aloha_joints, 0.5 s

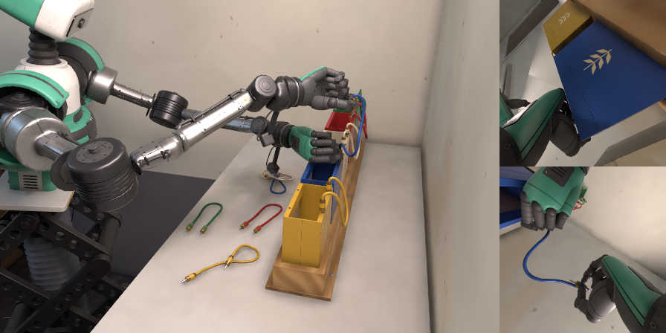R joints 88 55 -69 92 44 -25 -44, 725 -239 347, 94 -30 -13, 31 95 3, 1, tips 18 35 106, 19 56 109, 6 45 63, -10 43 56, -22 42 52. L joints 70 0 -61 52 90 -5 -126, 737 -156 195, 98 -17 -3, 17 98 -4, 0, tips 18 -35 106, 19 -56 107, 7 -45 63, -10 -43 56, -22 -42 51. Torso joints 248. Base. Camera 388 -1156 641, 11 90 -42, 99 -12 -1
[1.225, -0.007, -1.061, 0.907, 1.567, -0.088, -2.194, 0.00, 0.018, -0.035, 0.106, 0.019, -0.056, 0.107, 0.007, -0.045, 0.063, -0.010, -0.043, 0.056, -0.022, -0.042, 0.051, 1.544, 0.955, -1.212, 1.604, 0.762, -0.432, -0.763, 0.01, 0.018, 0.035, 0.106, 0.019, 0.056, 0.109, 0.006, 0.045, 0.063, -0.010, 0.043, 0.056, -0.022, 0.042, 0.052, 0.248, 0.000, 0.000, 0.000]

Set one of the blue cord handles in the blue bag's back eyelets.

[1.206, -0.020, -1.025, 0.896, 1.609, -0.104, -2.277, 0.00, 0.020, -0.048, 0.100, 0.022, -0.043, 0.099, 0.007, -0.045, 0.063, -0.010, -0.042, 0.056, -0.021, -0.042, 0.051, 1.546, 0.952, -1.214, 1.598, 0.766, -0.430, -0.766, 0.00, 0.019, 0.040, 0.104, 0.019, 0.052, 0.106, 0.006, 0.045, 0.063, -0.010, 0.043, 0.056, -0.022, 0.042, 0.052, 0.248, 0.000, 0.000, 0.000]
